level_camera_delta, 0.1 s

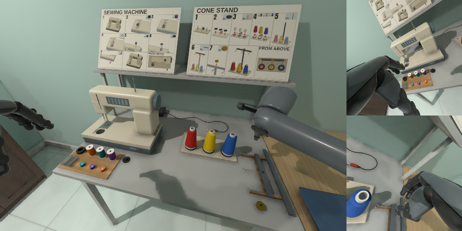R 349 373 414, 3 100 -4, 64 1 77, 25, tips 17 27 122, 25 68 124, 6 70 124, -15 72 121. L -315 209 204, 4 100 6, 13 5 -99, 96, tips 17 13 122, 29 -106 123, 6 -107 125, -18 -107 121. Base. Head -3 34. Camera 527, 0 56 83, 100 0 0

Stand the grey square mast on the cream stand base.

R515509495499518499505t500495501i500503501m500501500r500500500 L500500500 B500500500
